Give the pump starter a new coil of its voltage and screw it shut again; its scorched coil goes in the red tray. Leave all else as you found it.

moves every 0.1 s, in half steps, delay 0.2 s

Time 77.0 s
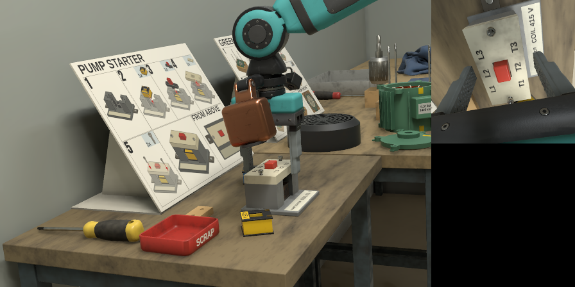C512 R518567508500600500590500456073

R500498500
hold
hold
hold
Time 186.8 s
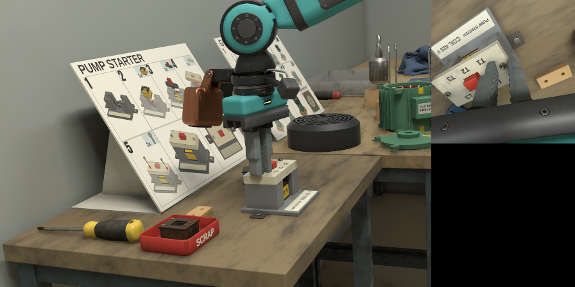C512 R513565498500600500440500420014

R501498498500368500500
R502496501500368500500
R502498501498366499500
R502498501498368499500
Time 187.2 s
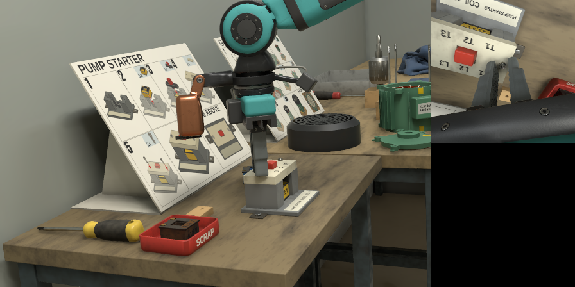C512 R512565498500600501518501402014

R502498501498368499500
R503496499499368502500
R503496499500366500500
R503498499500366500500
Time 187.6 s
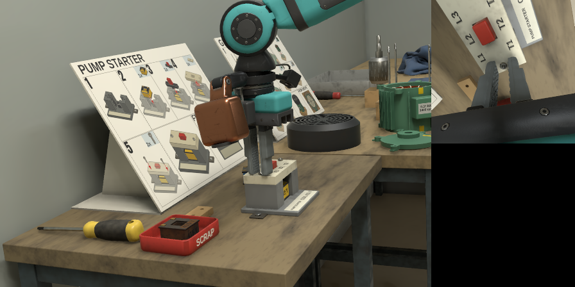C512 R512565498500600500585500447014

R500498500500368500500
R500498500500368500500
R502498501500368500500
R503498499501368498500
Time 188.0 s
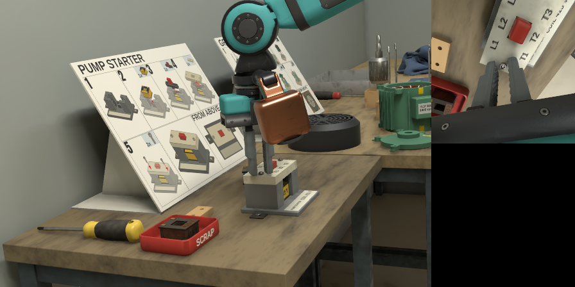C512 R512565498499600500596501528014

R502498501501376498500
R501498498501414498500
R502498501500464500485
R503498499500534500500
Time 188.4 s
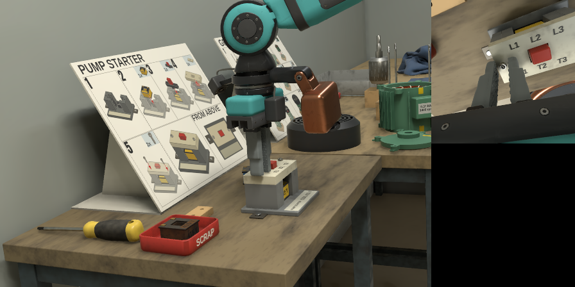C512 R512565498500600500547500588014

R502496501500588500500
R503496499500622500500
R503496499500632500500
R501496498500634500500
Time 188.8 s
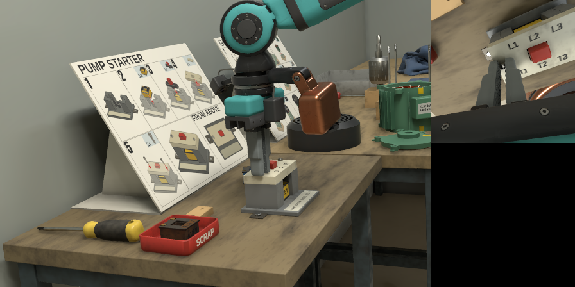C512 R513565498500600500566500575007

R501496498500634500500
R501496498499632502500
R500496500499632502500
R500496500499632502500
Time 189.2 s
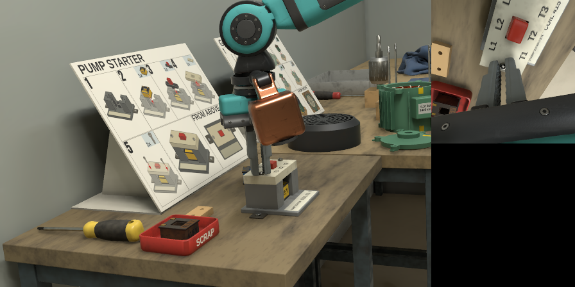C512 R513565498501600500600499501007

R500496500501634503500
R500496500502632501500
R500496500502632501500
R500496500501632503500
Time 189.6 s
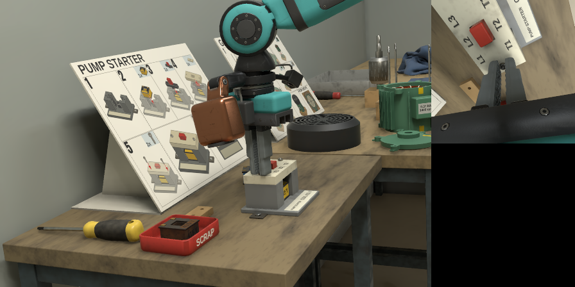C512 R513565498501600500568500426007

R500496500501634503500
R500496500501634503500
R500496500502632501500
R500496500502632501500
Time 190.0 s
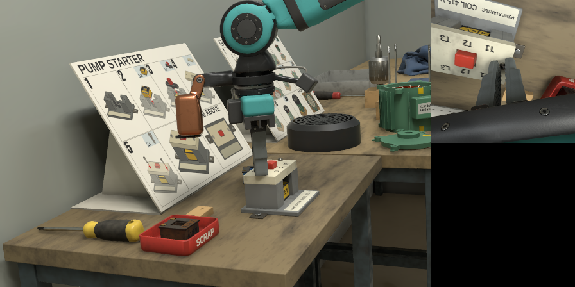C512 R513565498500600500491500400007

R503496499500632500500
R503496499500634500500
R503496499500634500500
R503496499501634498500
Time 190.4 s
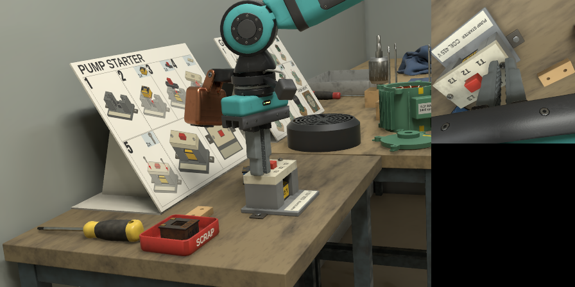C512 R512565498500600500421500439007

R503498499500632500500
R500498500500632500500
R500498500500634500500
R502498501501634498500
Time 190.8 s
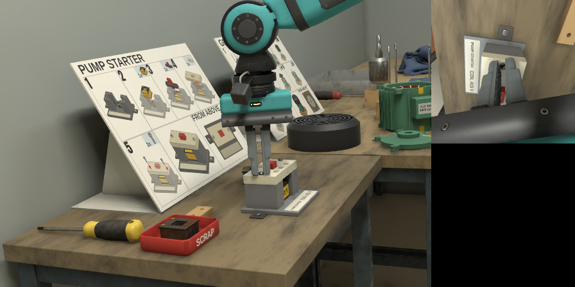C512 R513565498500600500402500518007

R500498500500634500500
R502498501500632500500
R502496501498624499500
R503496499498586499500
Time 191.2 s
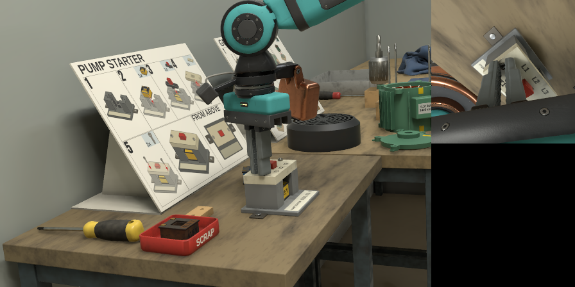C512 R512565498500600500447499585007

R501498498500544500500
hold
hold
hold
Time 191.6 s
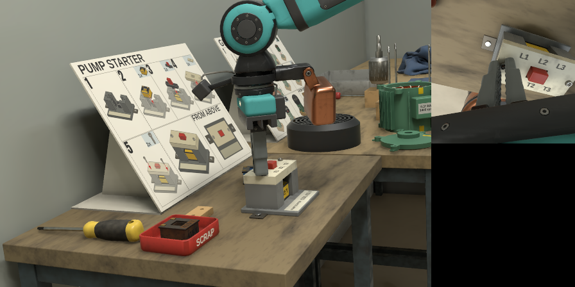C512 R513565498500600500493500600007

R502498501498500499510
R502498501500500500508
hold
hold
R503492499
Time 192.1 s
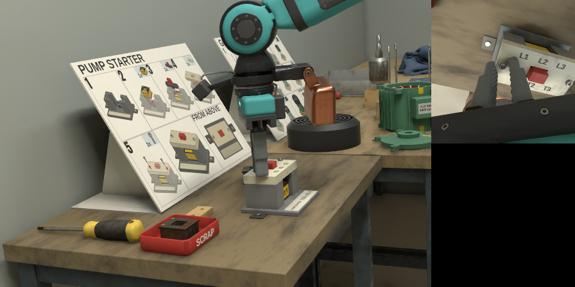C512 R512565498501600500494500600016

R503466499
R503434504500494500500
R506404519499472502500
R509392536498448499540
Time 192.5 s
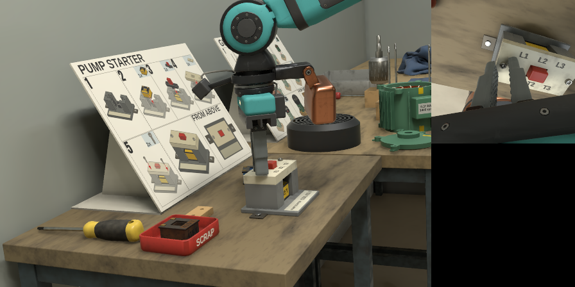C512 R513563498500600500493500600015

R511400546498436499540
R510418543500438500540
R508448529500458500540
R505474512502480501540
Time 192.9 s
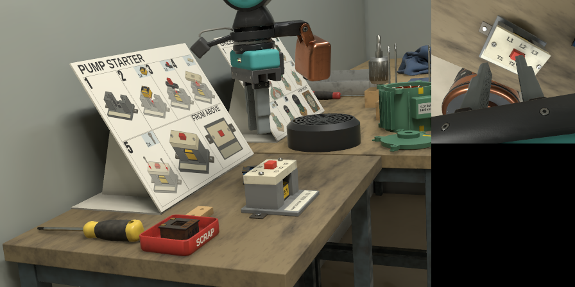C512 R514546503500600500469500595042

R501492503500494500528
R502498501500500500500
hold
R503498499
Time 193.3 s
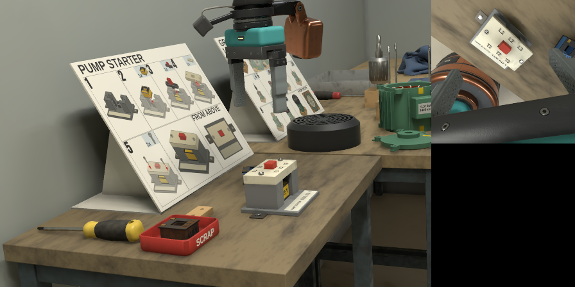C512 R514540507500600500451500587110

hold
hold
hold
hold
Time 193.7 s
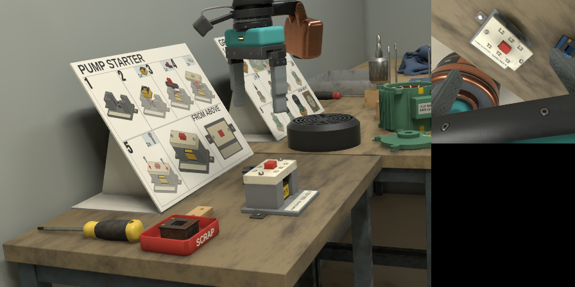C512 R514540507500600500452500588110

hold
hold
hold
hold
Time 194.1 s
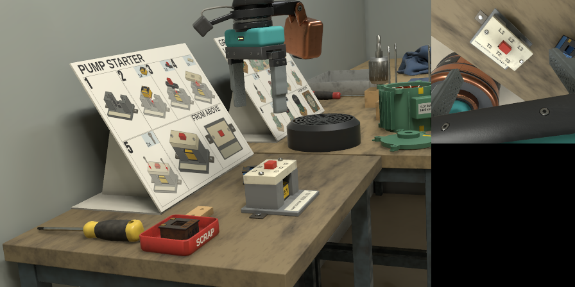C512 R514540507500600500452500588110

done
